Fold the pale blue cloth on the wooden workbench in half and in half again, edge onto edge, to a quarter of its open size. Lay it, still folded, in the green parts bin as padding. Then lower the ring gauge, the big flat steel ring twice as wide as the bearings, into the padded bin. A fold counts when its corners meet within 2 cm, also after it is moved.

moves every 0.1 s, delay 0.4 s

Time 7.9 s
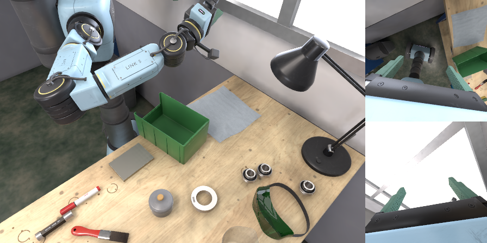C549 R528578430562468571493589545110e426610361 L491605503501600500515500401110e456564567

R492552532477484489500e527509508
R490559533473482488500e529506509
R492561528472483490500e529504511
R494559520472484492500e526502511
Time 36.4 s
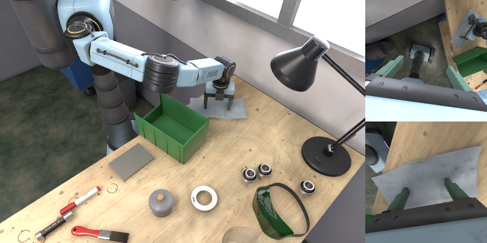C549 R537700442500600500600500491089e484619397 L491605503501600500515500401110e456564567

R496503502500519502500
R495503502500519501500
R494503503500518501500
R494503503500518501500
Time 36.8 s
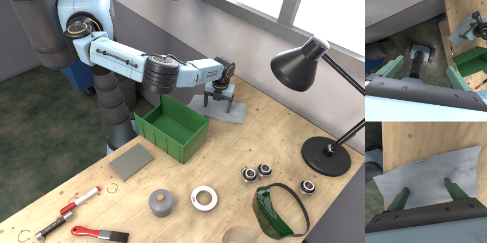C549 R537700442501600500593499463089e483619397 L491605503501600500515500401110e456564567

R494503504500516501500
R494503504500513501500
R496503503500508501500
hold
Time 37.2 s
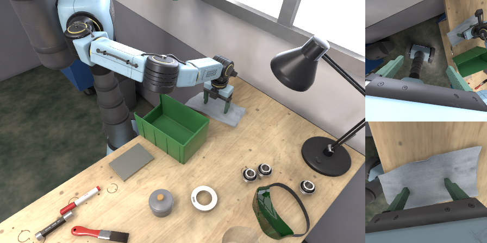C549 R536700444501600500579500439089e483619397 L491605503501600500515500401110e456564567

hold
hold
hold
R499493499
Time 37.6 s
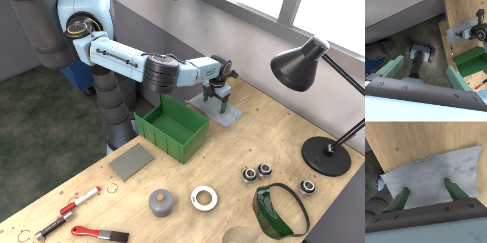C549 R534700445501600500567500426089e483618397 L491605503501600500515500401110e456564567

R502483496
R511478488
R518479479
R523482474500500501500
R525483472
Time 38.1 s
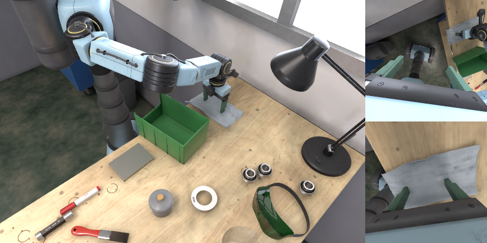C549 R534698445500600500566500425089e483618397 L491605503501600500515500401110e456564567

R520487477
R514491484
R507495492
hold
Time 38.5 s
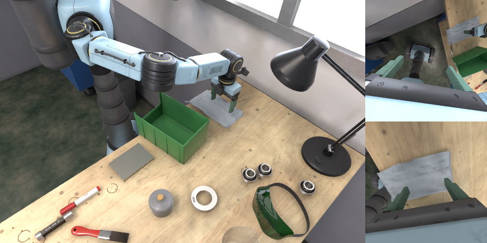C549 R542689435499600501566501425089e482615395 L491605503501600500515500401110e456564567

hold
hold
R504509497500499500460
R508518495500498500460
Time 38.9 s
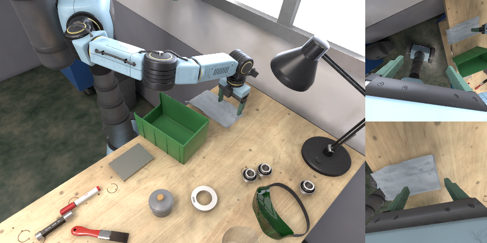C549 R547686430499600500566501425089e483615396 L491605503501600500515500401110e456564567

R509524495500498500460
R507524496500498499460
R504520498499499499473
R501515499
R501511500
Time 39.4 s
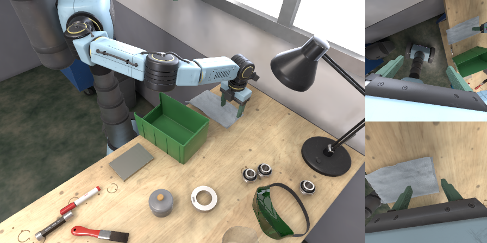C549 R550691428499600500568501426066e484617397 L491605503501600500515500401110e456564567

R500509500
R500505500
hold
hold
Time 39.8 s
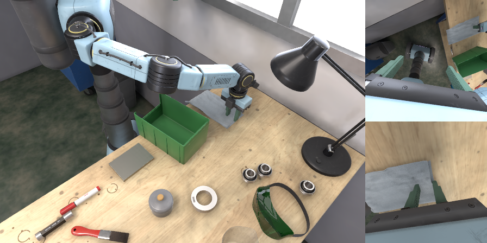C549 R551699427500600499569500427032e485622400 L491605503501600500515500401110e456564567

R500503500501500500497
hold
R499503500500500501497
hold
R499503500500500500497
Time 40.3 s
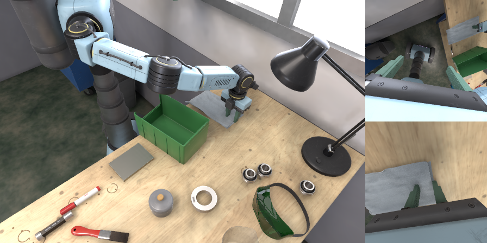C549 R551700427500600499569499427032e486623400 L491605503501600500515500401110e456564567

hold
R499503500500500501497
hold
R499503500500500501497
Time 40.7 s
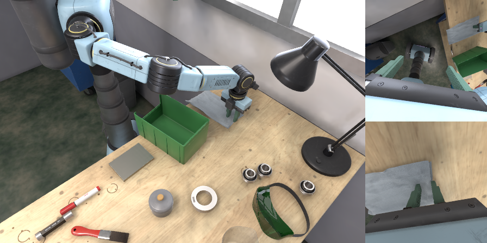C549 R551700427500600500569500427026e486623400 L491605503501600500515500401110e456564567

hold
R499503500500500500497
hold
R499503500500500501497
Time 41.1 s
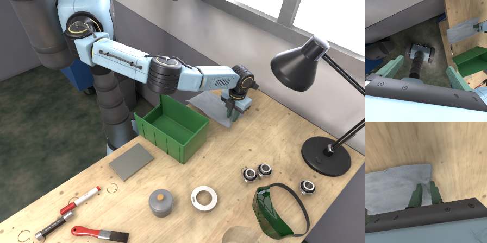C549 R551700427500600500569500427021e486623400 L491605503501600500515500401110e456564567

hold
R499503500500500500497
hold
R499503500500500501497
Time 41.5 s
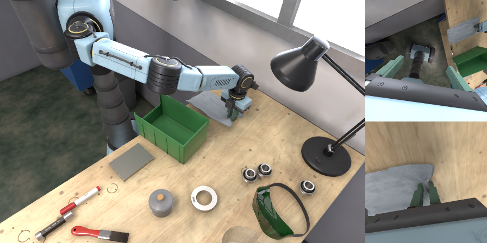C549 R551700427501600500569499427015e485623400 L491605503501600500515500401110e456564567

hold
hold
hold
hold
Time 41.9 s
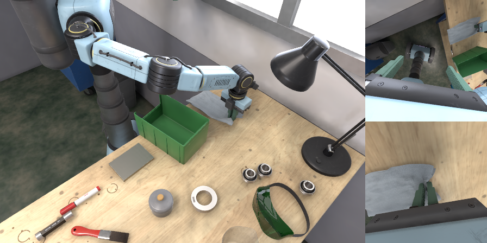C549 R551700427501600499569499427009e485622400 L491605503501600500515500401110e456564567

R495493504497500497500
R491484509494500494500e494481490 Le499500500
R488481512491500491500
R485484514488500489500
R485489515487500488500
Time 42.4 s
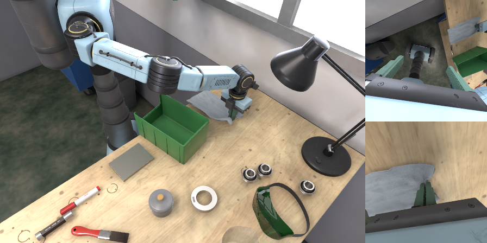C549 R551700427500600499569499427003e486623401 L491605503501600500515500401110e456564567

R486492515486500487500
R485496516486500487500
R484498517487500488500
R483499518487500488500
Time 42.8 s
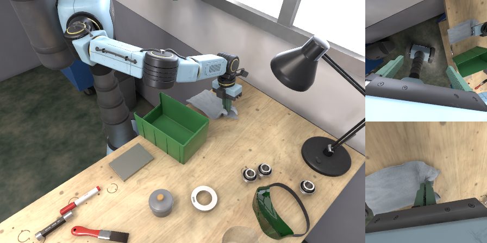C549 R545693433515597484567478429003e483614397 L491605503501600500515500401110e456564567

R481500520487500488500
R479501523489500490500
R477502524492500492500
R476505525495500495500
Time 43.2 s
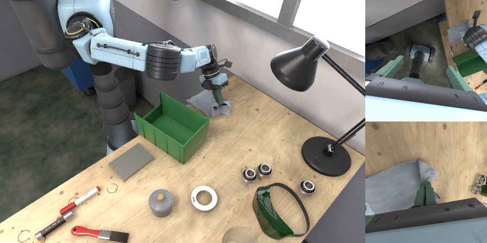C549 R538691441534587465560451437003e485611401 L491605503501600500515500401110e456564567

R477508524497500498500e509506527
R481511521
R486510515
R492507508500501500500
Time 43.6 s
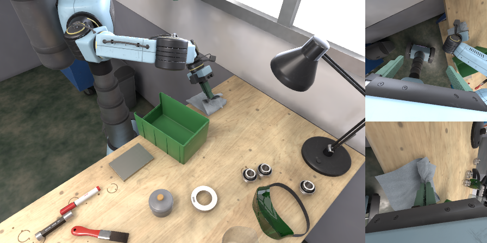C549 R529692451546576453552435445003e491611412 L491605503501600500515500401110e456564567

hold
R500500500500500500500
hold
R500500500
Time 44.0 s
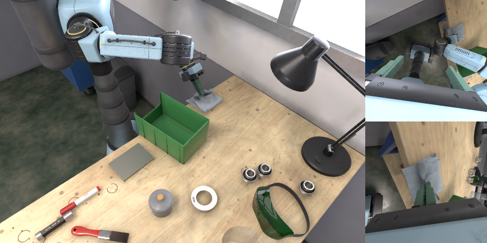C549 R521696459546574452551433446003e494615422 L491605503501600500515500401110e456565567

R498500502
R497500503
hold
hold
hold
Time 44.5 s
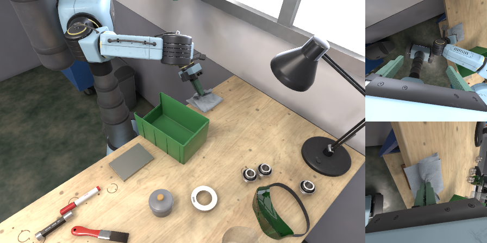C549 R521696459546574451551433446003e494615423 L491605503501600500515500401110e456565567

R499498502500500500519
R497494504
R493490507
R490487510
R490484511503500503500
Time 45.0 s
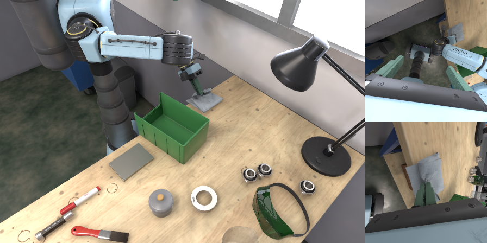C549 R520696460546574451551433446003e494616423 L491605503501600500515500401110e456565567

R491481510507500507500
R496481503512500512500
R503484495517500516500
R513492483519500518500
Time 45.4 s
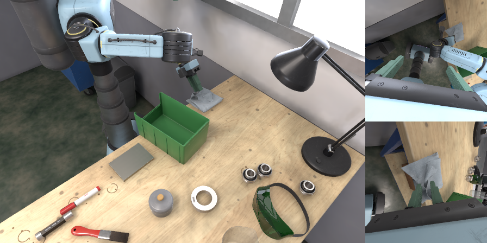C549 R517692463546574452551433446022e495614425 L491605503501600500515500401110e456565567

R521500473520500519500
R524504469519500518500
R523505471516500515500e483509470
R518504477512500511500e489507482
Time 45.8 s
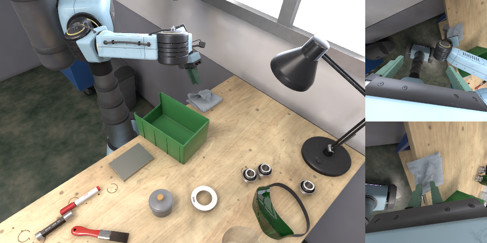C549 R515684464533588466561453436022e491609414 L491605503501600500515500401110e456565567

R512502485509500508500e494504491
R505502493
R502500497
hold
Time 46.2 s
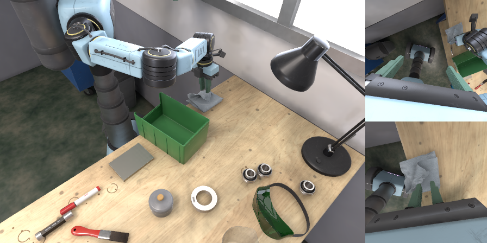C549 R525685452507599492568489428022e482612395 L491605503501600500515500401110e456564567

hold
R497507499500500500497
R494515498500500500496
R493519497
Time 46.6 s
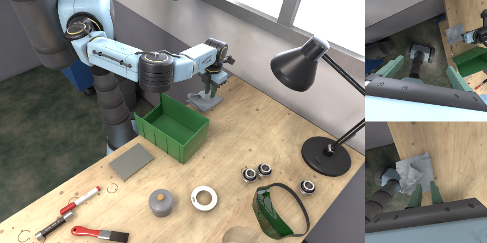C549 R529685448500600500569500428022e480614393 L491605503501600500515500401110e456564567

R494518498500499500497
R495515499
R497512499500500501497
R498510500
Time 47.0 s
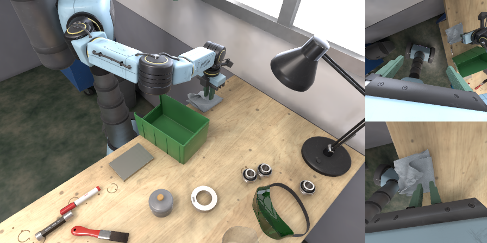C549 R527689447500600500569500428018e480615392 L491605503501600500515500401110e456564567

R499509502500500500497
R500506508
R500502513500500500497
R500500515
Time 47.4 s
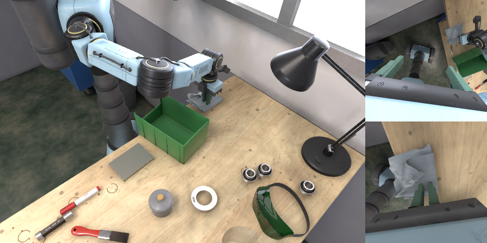C549 R525695446500600500569500428012e480618392 L491605503501600500515500401110e456564567

R500500516
R500499516
R500498517
R500498518
